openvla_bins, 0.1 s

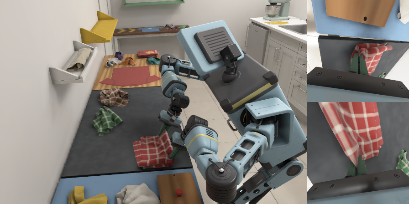R 42 170 1318, -45 84 29, -88 -38 -28, 5. L 91 252 1156, -45 74 49, -89 -37 -26, 2. Base. Camera 1600, -4 -88 -46

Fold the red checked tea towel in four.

130 129 129 128 128 127 0 130 129 129 128 128 127 2 128 128 128
